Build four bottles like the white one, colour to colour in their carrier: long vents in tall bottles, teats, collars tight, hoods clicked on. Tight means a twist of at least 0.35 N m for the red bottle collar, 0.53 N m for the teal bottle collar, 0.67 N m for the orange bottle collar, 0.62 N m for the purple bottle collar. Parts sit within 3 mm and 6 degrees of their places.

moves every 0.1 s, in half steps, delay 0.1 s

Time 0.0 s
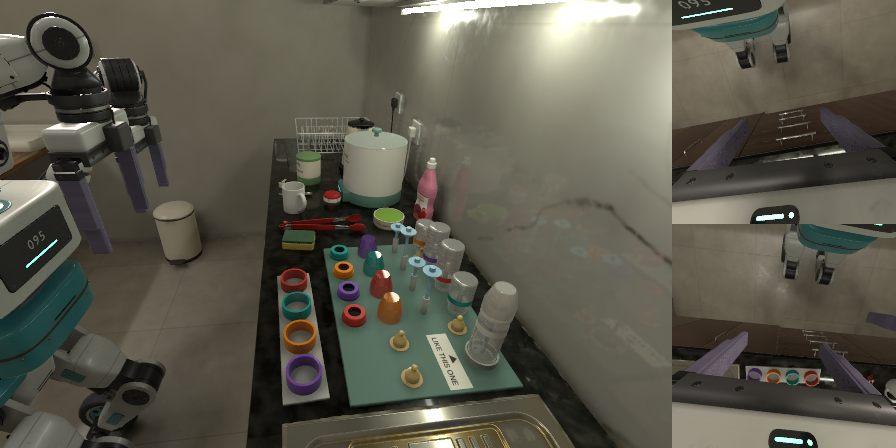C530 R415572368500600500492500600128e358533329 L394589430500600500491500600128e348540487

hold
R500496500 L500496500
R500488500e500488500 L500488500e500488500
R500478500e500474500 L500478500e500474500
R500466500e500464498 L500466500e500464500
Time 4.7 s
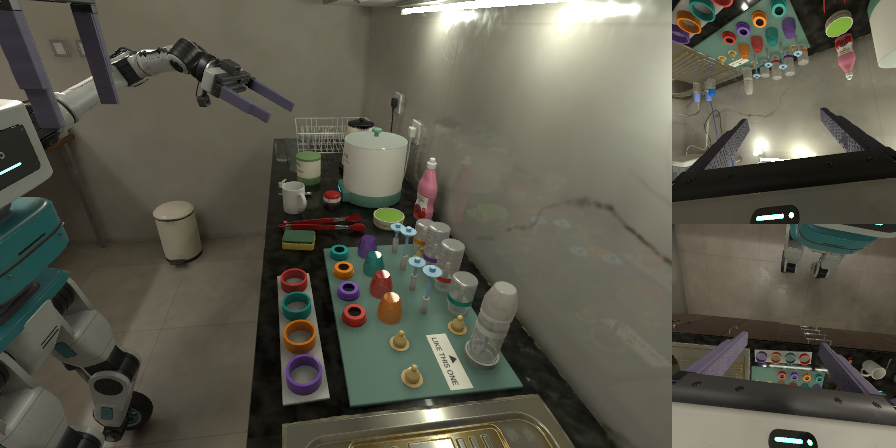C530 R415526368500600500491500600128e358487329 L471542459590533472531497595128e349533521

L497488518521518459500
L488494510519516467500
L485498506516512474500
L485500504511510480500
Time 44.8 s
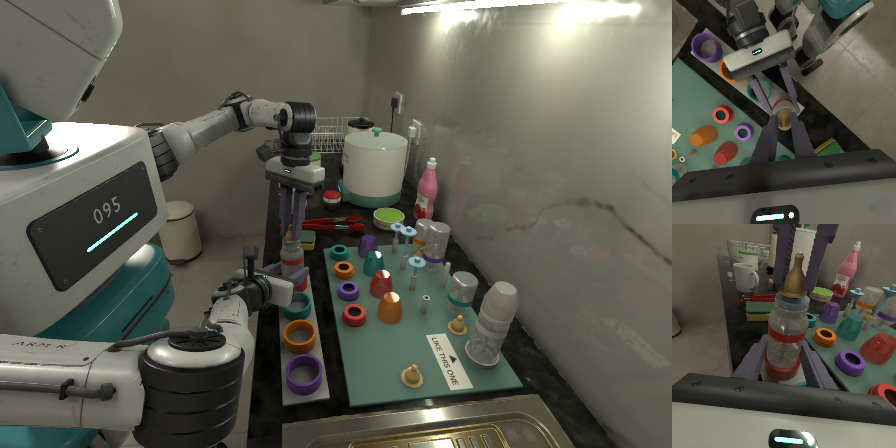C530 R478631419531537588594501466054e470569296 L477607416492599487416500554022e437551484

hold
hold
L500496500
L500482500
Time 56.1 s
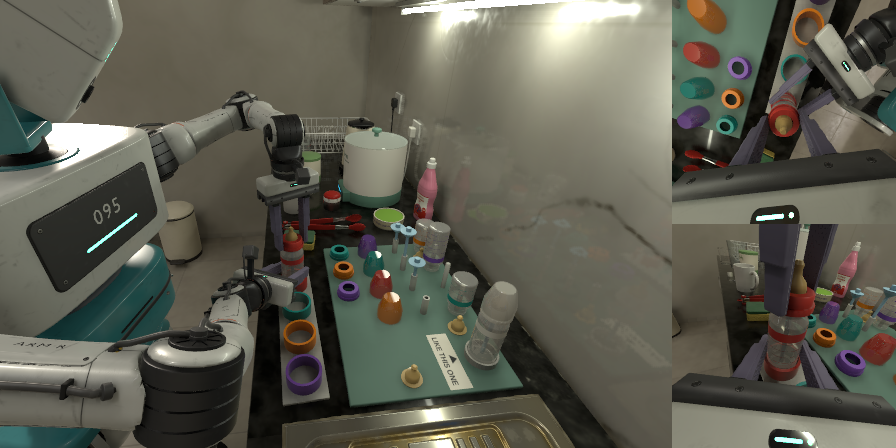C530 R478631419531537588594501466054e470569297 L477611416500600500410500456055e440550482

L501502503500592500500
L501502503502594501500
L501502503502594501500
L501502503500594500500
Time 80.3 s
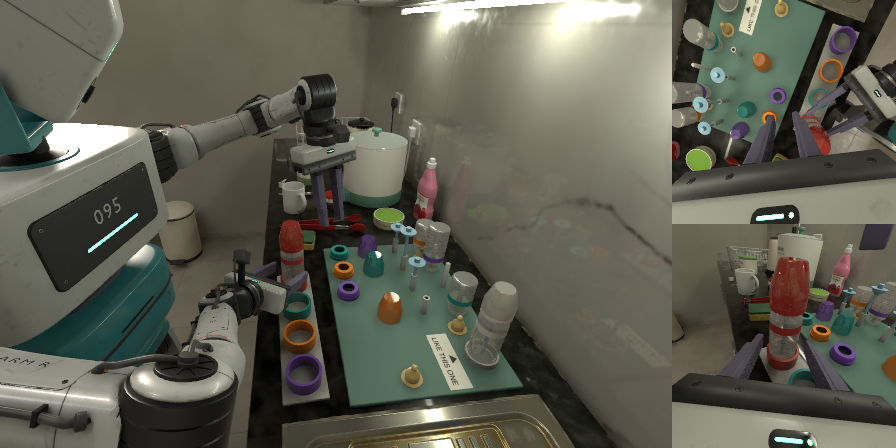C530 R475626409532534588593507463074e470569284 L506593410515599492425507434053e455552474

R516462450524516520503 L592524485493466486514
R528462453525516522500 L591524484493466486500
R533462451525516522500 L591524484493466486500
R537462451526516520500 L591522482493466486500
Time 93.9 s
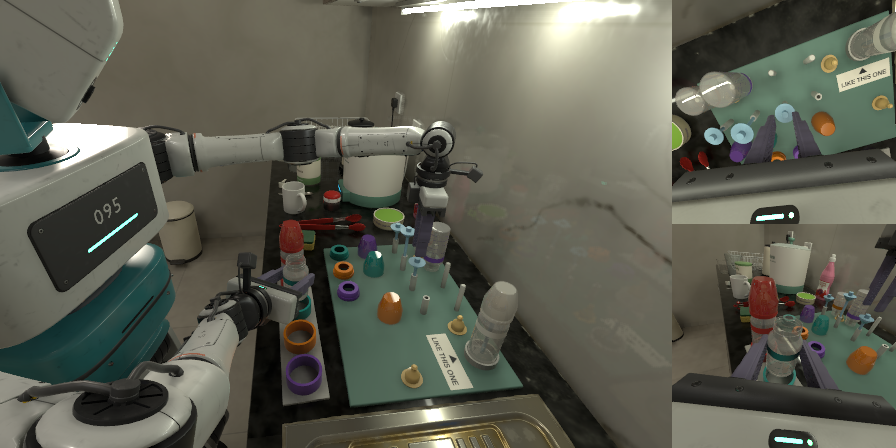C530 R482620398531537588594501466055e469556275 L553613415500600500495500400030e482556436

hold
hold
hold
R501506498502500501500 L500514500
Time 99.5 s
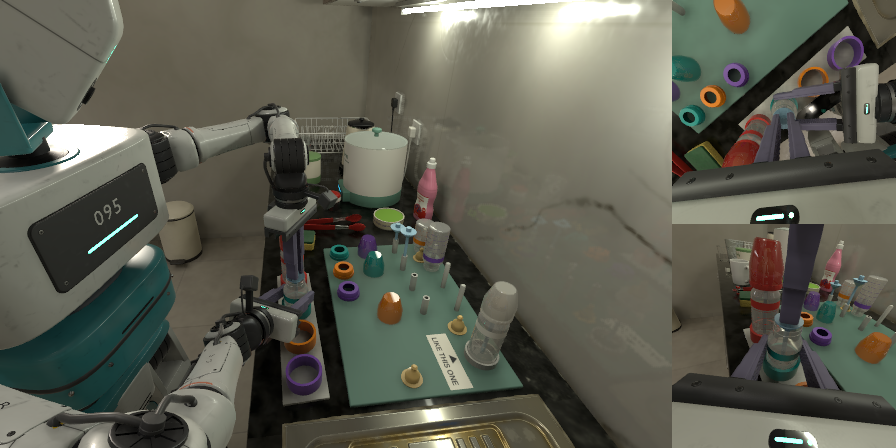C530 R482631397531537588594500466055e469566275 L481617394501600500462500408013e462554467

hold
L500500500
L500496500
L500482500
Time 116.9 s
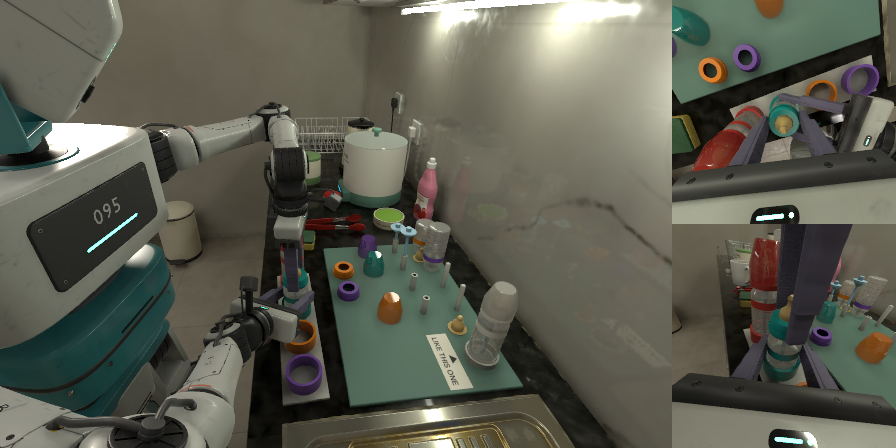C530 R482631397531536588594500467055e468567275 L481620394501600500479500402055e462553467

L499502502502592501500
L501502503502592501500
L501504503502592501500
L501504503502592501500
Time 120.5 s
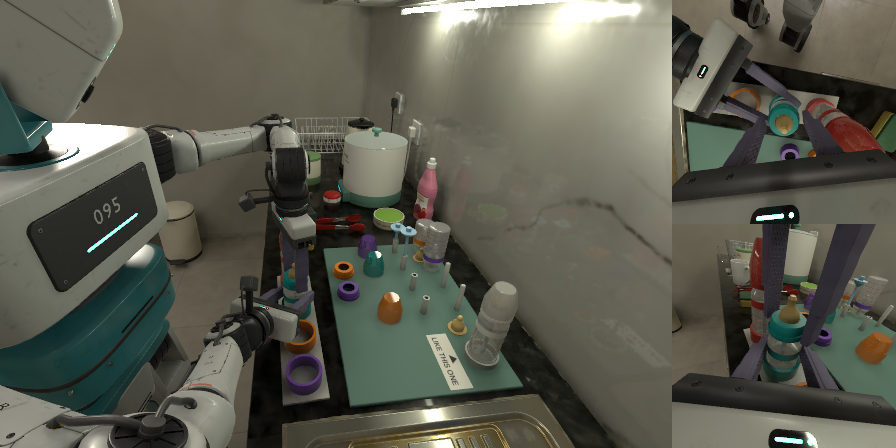C530 R482631397531536588594500467055e468567275 L481620394500600500440500580066e463560467

L500500500500406500500
L500500500500406500500
L500500500500406500500
L500500500500406500500
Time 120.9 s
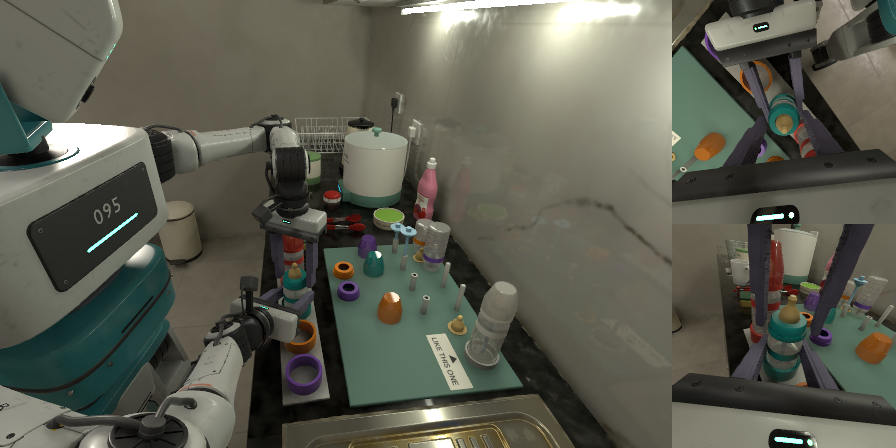C530 R482631397531536588594500467055e468567275 L481620394500600500402500522066e463561467

L500502500500406500500
L500502500501406498500
L500500500501406498500
L500500500500406500500
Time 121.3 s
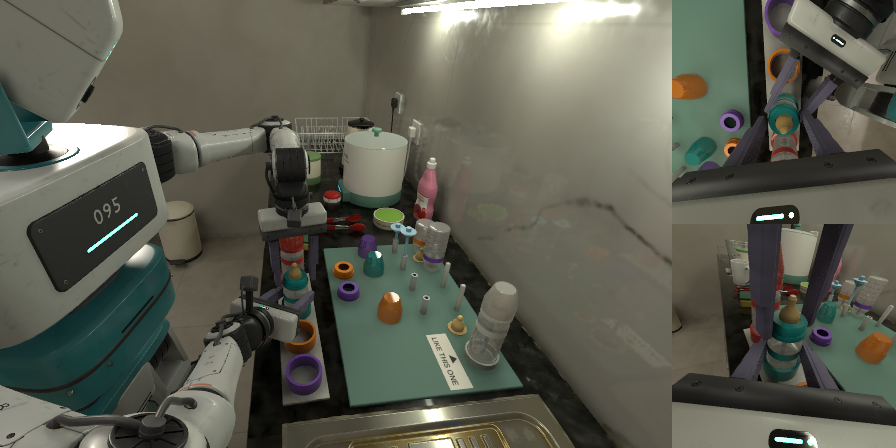C530 R482631397531536588594500467055e468567275 L481620394501600501412501452066e463561466

L500500500500406500500
L500500500500406500500
L500500500498406499500
L500500500498406499500
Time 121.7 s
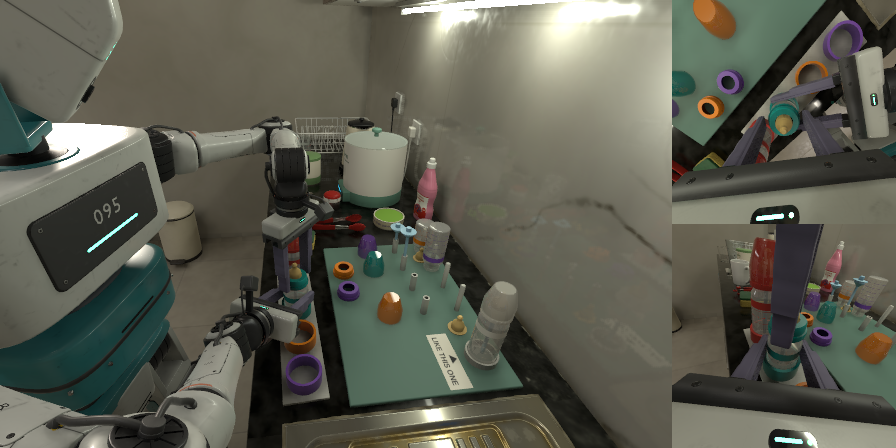C530 R482631397531536588594500467055e468567275 L481620394500600501465501406066e463562467

L500500500500406500500
L502500501500408500500
L502500501500408500500
L500500500500408500480
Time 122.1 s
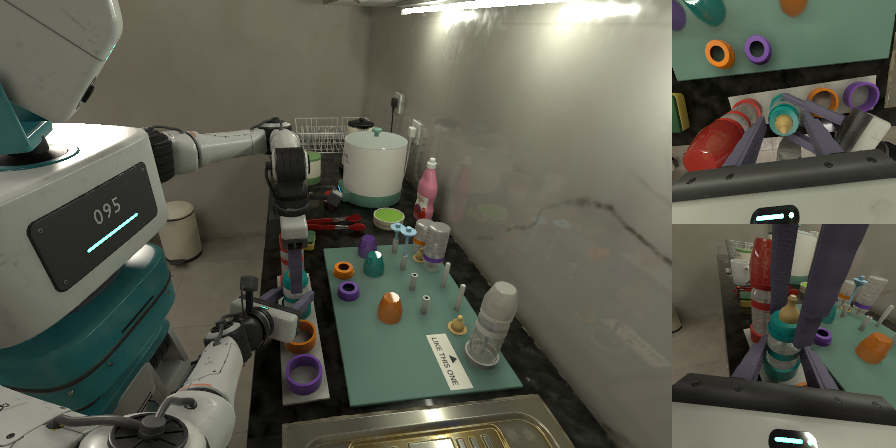C530 R482631397531536588594500467055e468567275 L481620394500600500534500406066e463563467

L500500500500438500500
L500500500500476500500
hold
L500502500
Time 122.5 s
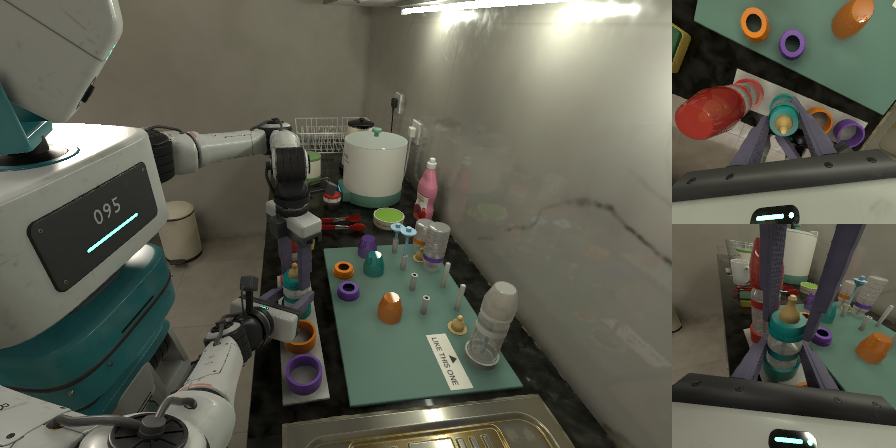C530 R482631397531536588594500467055e468567275 L481620394500600500566500425054e463563466

hold
L500504500
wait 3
L500506500500502500500
L500504500500532500500
L500504500500570500500
L500504500500590500500
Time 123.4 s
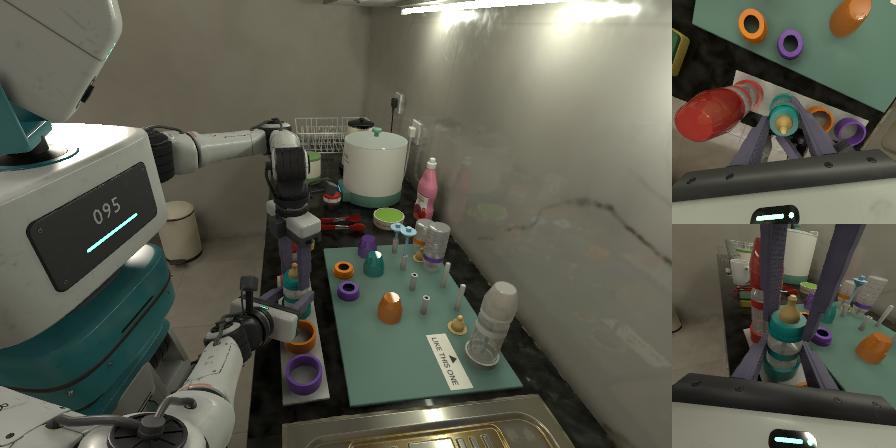C530 R482631397531536588594500467055e468567275 L481620394500600500553500415054e463563466

L500504500502594501500
L500504500502594501500
L499504502500594500500
L499504502500596500500
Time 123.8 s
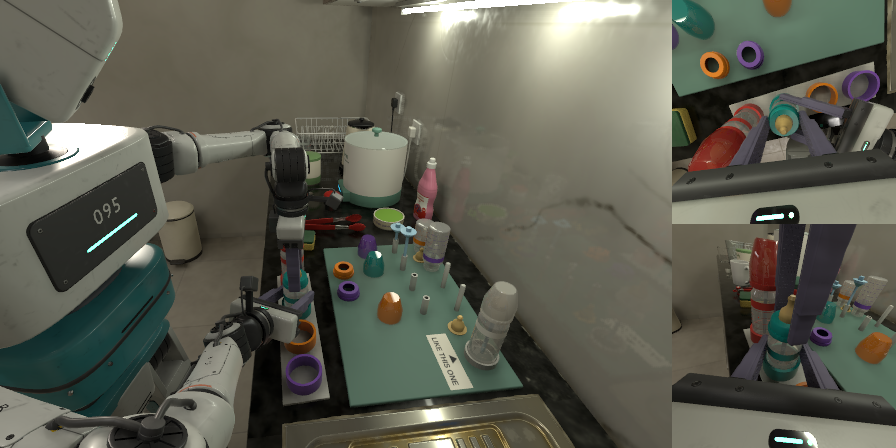C530 R482631397531536588594500467055e468567275 L481620394501600500486500401054e463564466

L499504502502596501500
L499504502502594501500
L499504502502594501500
L499504502502594501500
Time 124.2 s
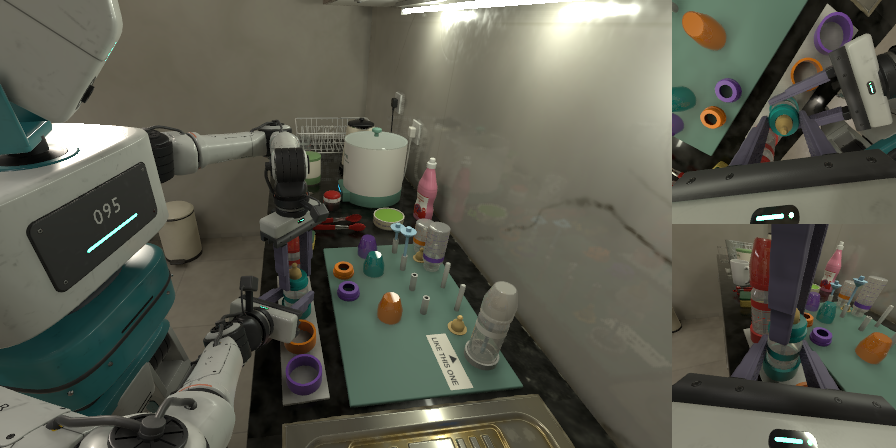C530 R482631397531536588594500467055e468567275 L481620394501600500425500434054e463564466

L501504503502596501500
L501504503502596501500
L501504503503594499500
L501504503500594500500
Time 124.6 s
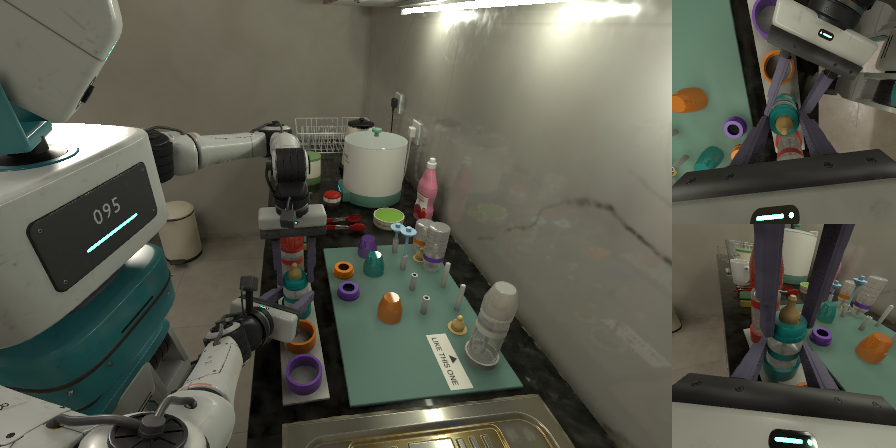C530 R482631397531536588594500467055e468567275 L481620394500600500400500498054e463565466

L501504503500594500500
L501504503501594498500
L501504503503596499500
L501502503503596499500
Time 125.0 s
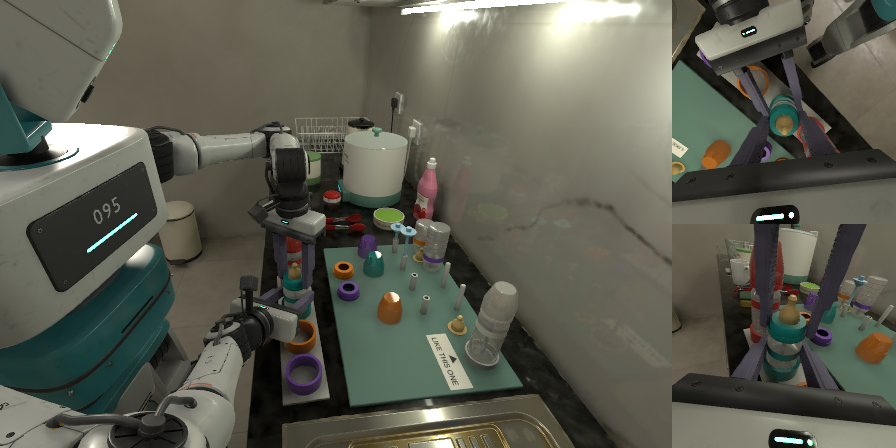C530 R482631397531536588594500467055e469567275 L481620394500600500423500563054e463565466

L502502501500594500500
L502502501500594500500
L502504501500594500500
L502504501500594500500
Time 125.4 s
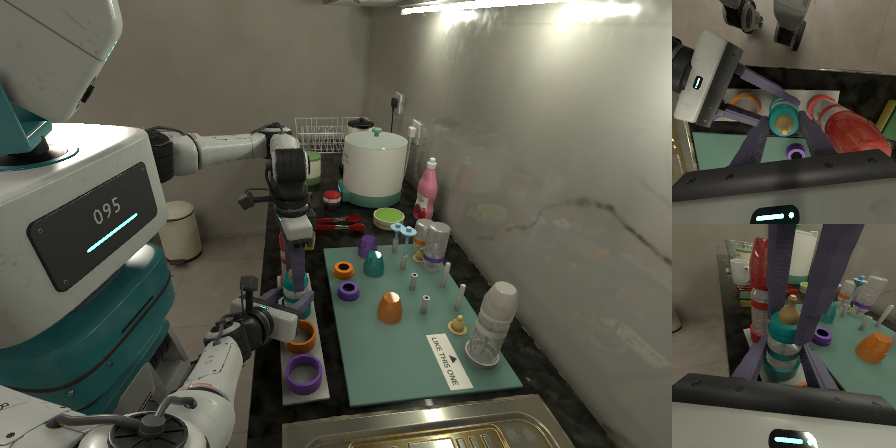C530 R482631397531536588594500467055e468567275 L481621394500600500483500599054e463566466

L502504501500592500500
L502504501500582500500
L502504501500566500500
L502504501500548500500
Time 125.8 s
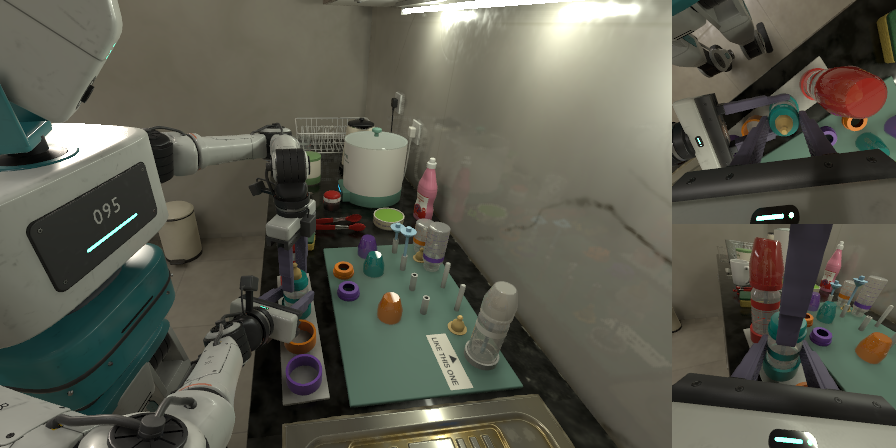C530 R482631397531536588594500467055e469567275 L481621394500600500546500589054e463566466

L502504501501536498500
L502504501501524498500
hold
hold
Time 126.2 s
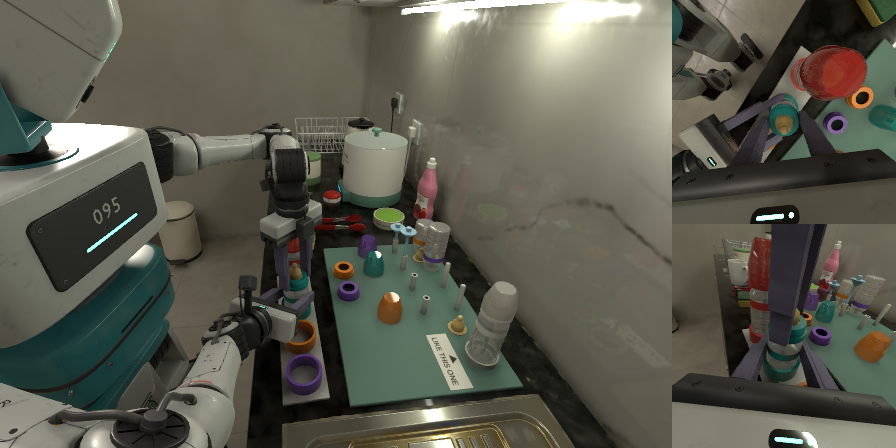C530 R482631397533536587594500465055e469567276 L481621394500600500563500578054e463566466

L500500500502512501500
L500498500502522501500
L500498500500526500500
L500498500500524500500
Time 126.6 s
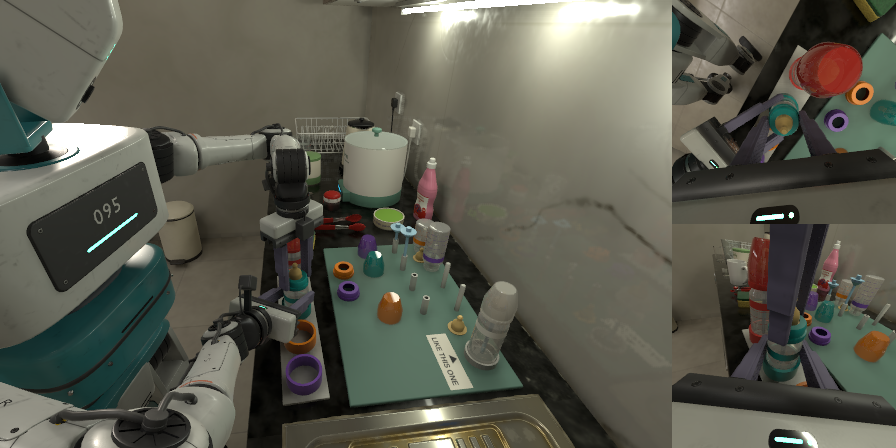C530 R483631397534536587593500464055e469567276 L481621394500600500569500573054e463566466

L500498500500518500500
hold
hold
hold
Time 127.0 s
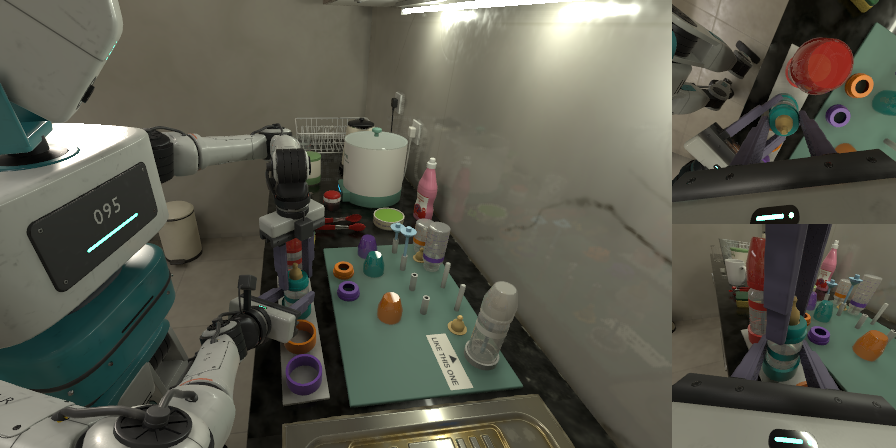C530 R483631397534536587593500463055e469566276 L481621394500600500573500568054e463566466

hold
hold
L498496499
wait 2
R497502501 L500496500500504500500
L500496500500500500510
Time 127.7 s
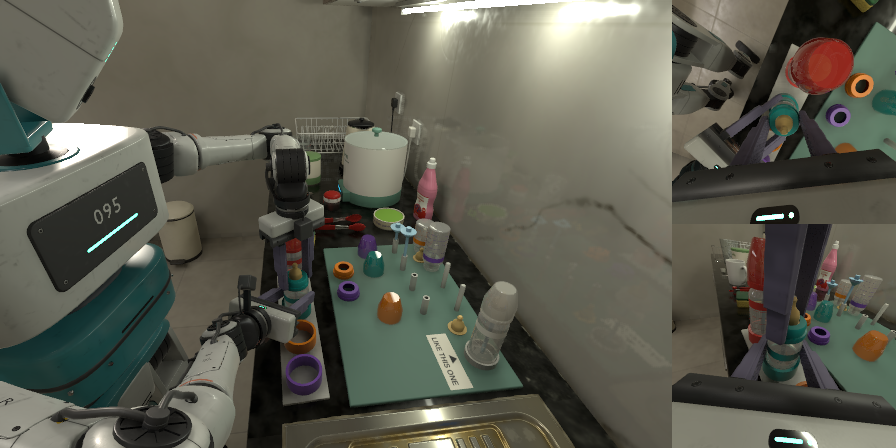C530 R483631397534536587593500464055e469566276 L481621394500600500573500569054e463566466

hold
hold
L499500502502502501500
L499498502
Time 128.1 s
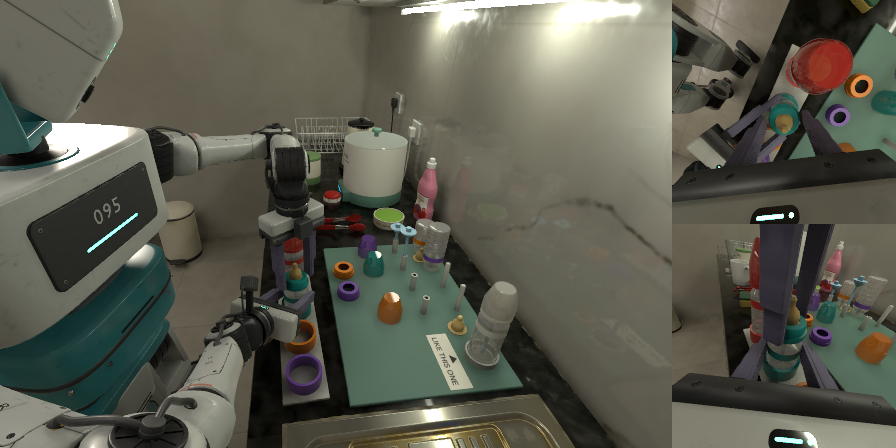C530 R482631397531536588594500467055e468567275 L481620394500600500573500569064e463566466

L500484500500500500500
L500466500500498500500
L500448500500484500500
L502438501500470500500e507458494
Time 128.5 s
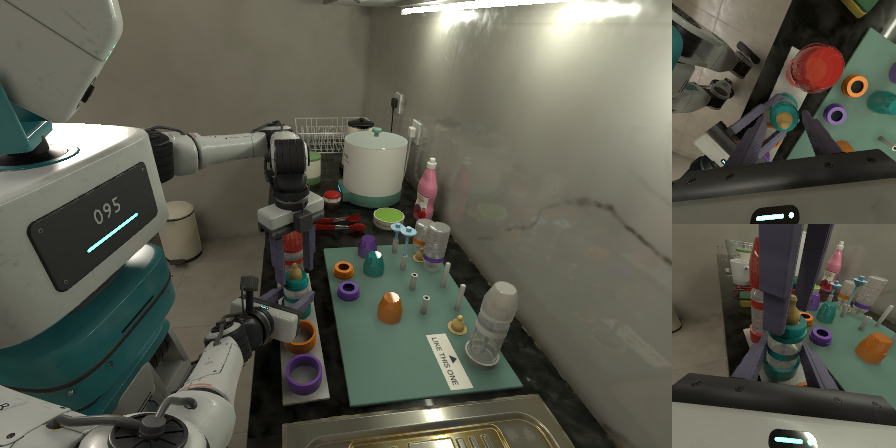C530 R482631397531536588594500467055e468567275 L481613394500600500569500572064e464563465

L505442504500464500500e504452500
L511452509500464500500e496456505
L520472518499462502500e492476507
L532488526500462500503e489488510
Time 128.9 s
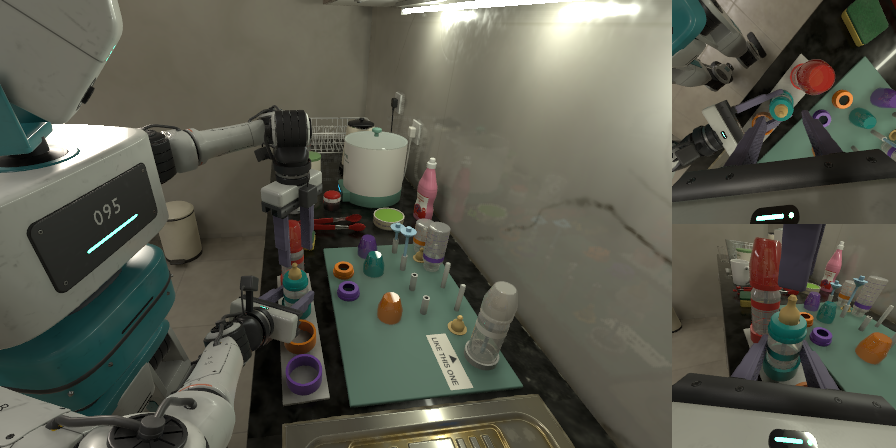C530 R482631397531536588594500467055e468567275 L484603396500600500546500589064e464555466

L542508534500462500500
L548518539500462500500
L550520540500462500500
L551522538501462498500
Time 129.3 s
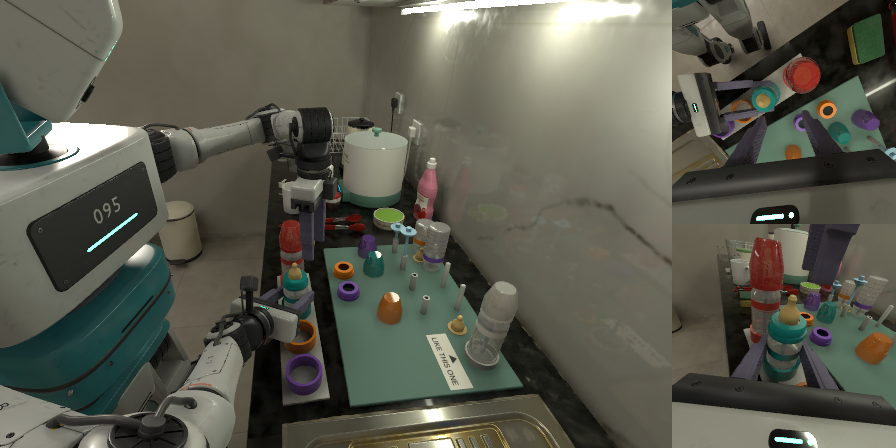C530 R482631397531536588594500467055e468567275 L494605404499600500519500598064e461556469

L551522538501462498500
L550522540500464500500
L549520542500464500500
L550520540501462498500
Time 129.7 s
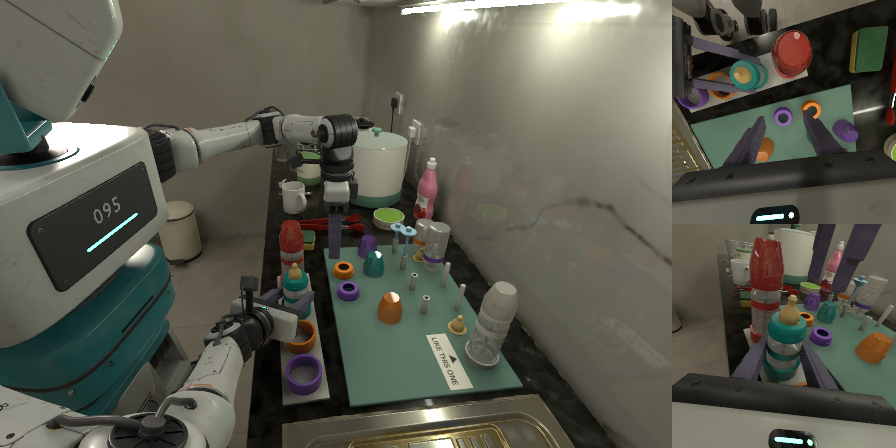C530 R482631397531536588594500467055e468567275 L505610413499600500490500600067e459558470

L550520540501462498500
L550522540501462498500
L550522540501462498500
L551522538501464498500
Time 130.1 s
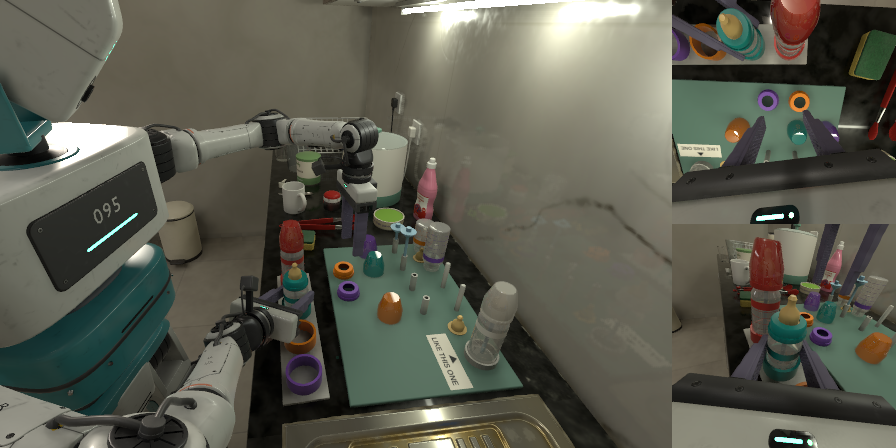C530 R482631397531536588594500467055e468567275 L516615422499600500461500592067e460559470

L551520538501464498500
L548522539500462500500
L545524536500462500500
L537528530501466498500
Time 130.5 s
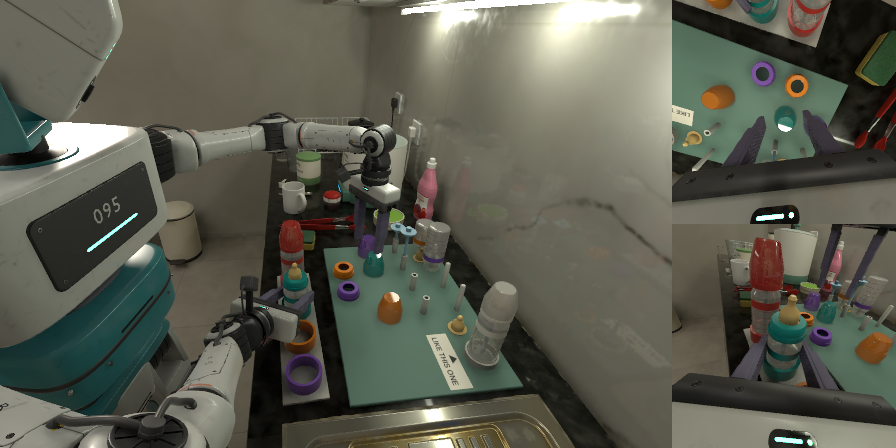C530 R482631397531536588594500467055e468567275 L527620430499600500437499577067e462561467

L523526517501474498500
L510520507501484498500
L504512502501492498500
hold
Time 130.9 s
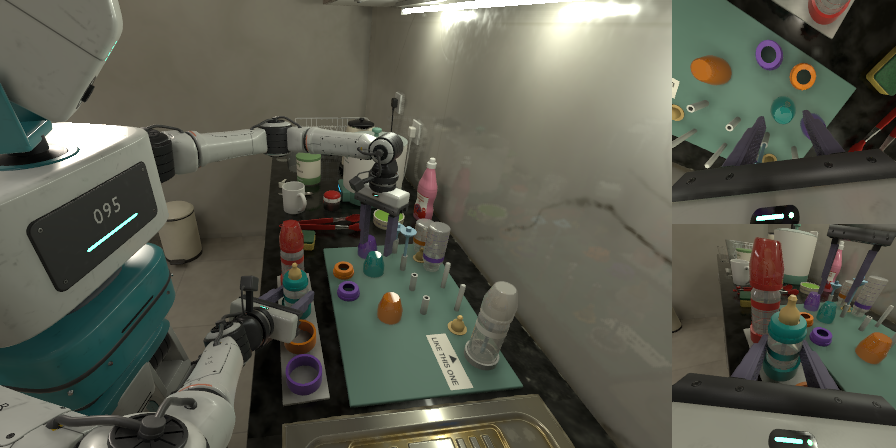C530 R482631397531536588594500467055e468567275 L530624432500600500426500568067e463562466

hold
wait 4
L500502500
hold
hold
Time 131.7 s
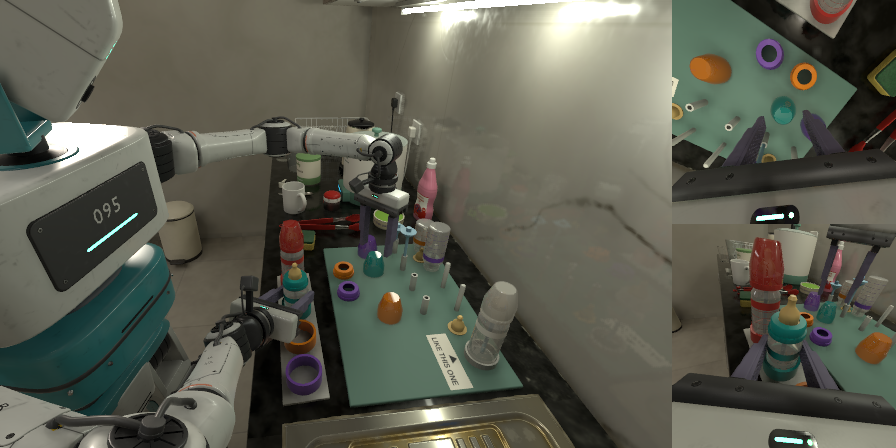C530 R482631397531536588594500467055e468567275 L530624432500600500426500568067e463562466

hold
L500510500
L501522498
L502534496
L501542498
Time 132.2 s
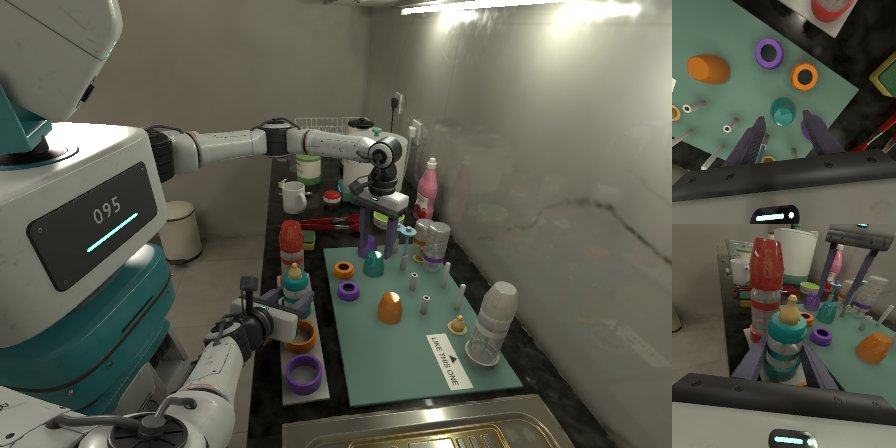C530 R482631397531536588594500467055e468567275 L530628432500600500426500568067e463564466

L500546500
L500544500
L500538500
L500528500
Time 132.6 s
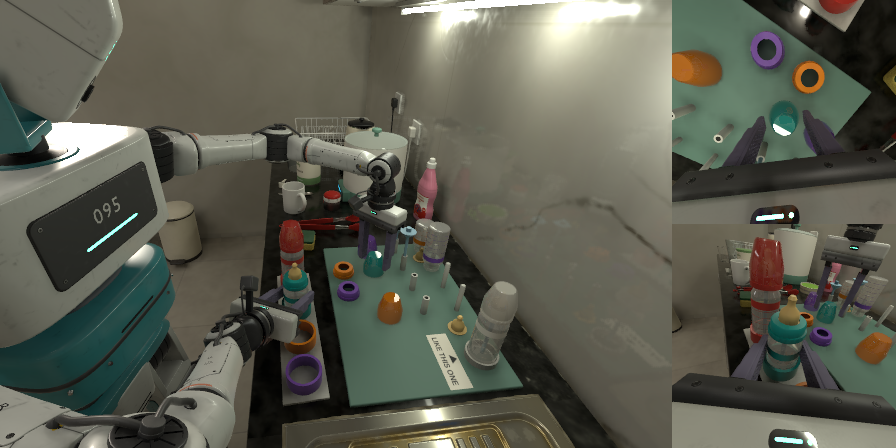C530 R482631397531536588594500467055e468567275 L530637432500600500426500568067e463567466

L500514500
hold
hold
L500500500500500500497
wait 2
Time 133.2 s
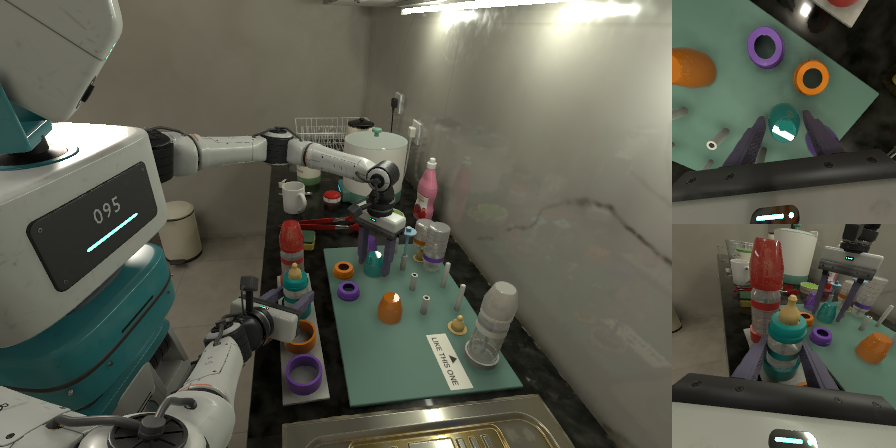C530 R482631397531536588594500467055e468567275 L530640432500600500426500568067e463568466

L502500501500500500496
hold
L501500498500500500497
hold
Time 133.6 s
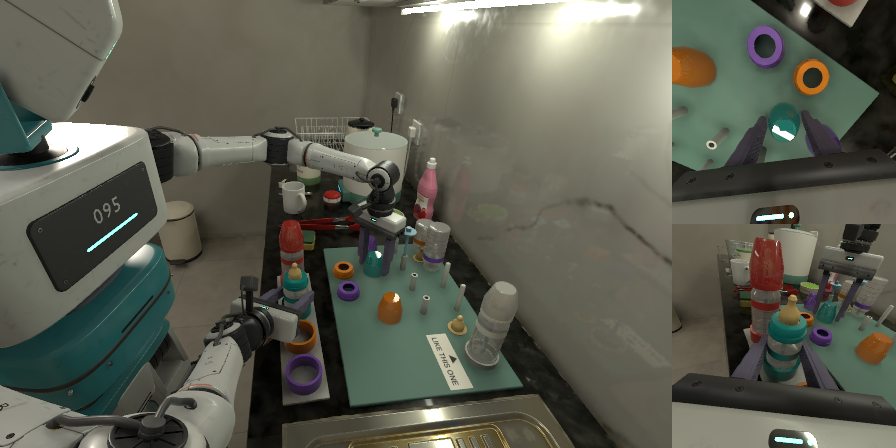C530 R482631397531536588594500467055e468567275 L530640432500600500426500568060e463568466

L500500500500500500497
hold
L500500500500500500497
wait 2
L500492500
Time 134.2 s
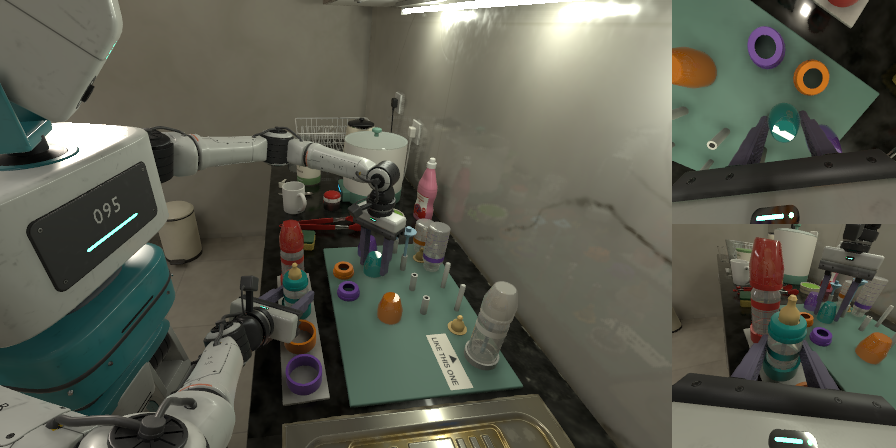C530 R482631397531536588594500467055e468567275 L530640432500600500426500568055e463568466

L500478500
L494460495
L479442484e492470512
L459436469e489472515
